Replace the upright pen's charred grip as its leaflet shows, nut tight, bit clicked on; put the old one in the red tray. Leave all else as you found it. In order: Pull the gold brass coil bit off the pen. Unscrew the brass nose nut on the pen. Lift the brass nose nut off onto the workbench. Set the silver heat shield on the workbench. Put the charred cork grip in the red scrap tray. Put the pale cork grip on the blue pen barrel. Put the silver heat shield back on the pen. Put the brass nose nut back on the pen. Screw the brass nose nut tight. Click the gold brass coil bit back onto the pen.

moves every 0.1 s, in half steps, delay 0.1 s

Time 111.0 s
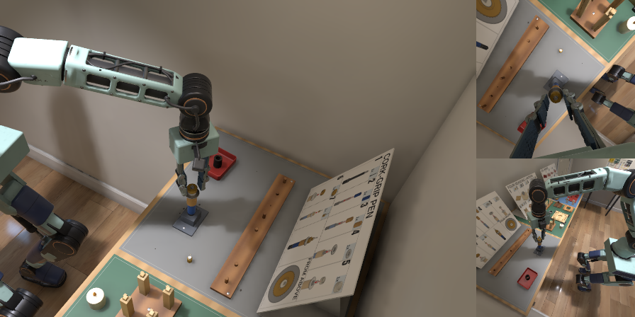C547 R496704410500600500423500437035e409620404

R500500500498384499500
R500500500500384500500
R501500498500418500500
R500500500500466500500
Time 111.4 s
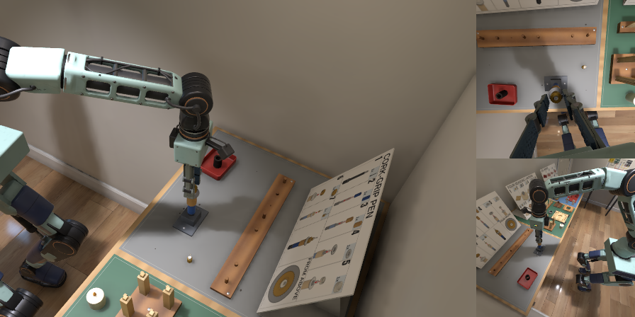C547 R496704410500600500495500400035e409621399

hold
hold
R500500500500500500478
hold
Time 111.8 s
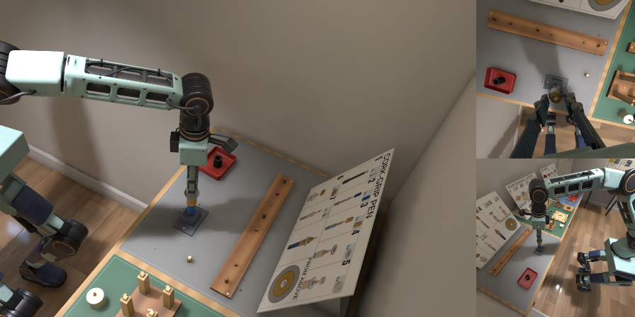C547 R496704410500600500503500400035e409621399

hold
hold
hold
hold
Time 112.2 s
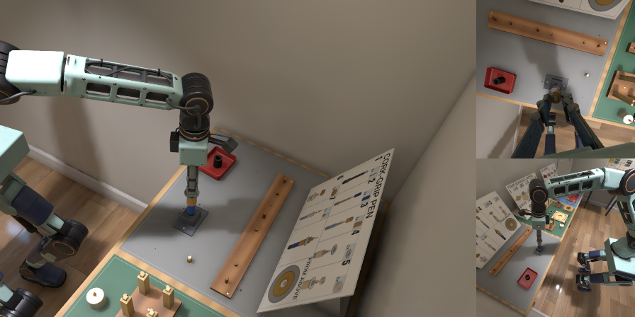C547 R496704410500600499503499400024e409621399

R500500500500502500500
R500500500500534500500
R500500500502580501500
R500500500502606501500
R499500502500614500500
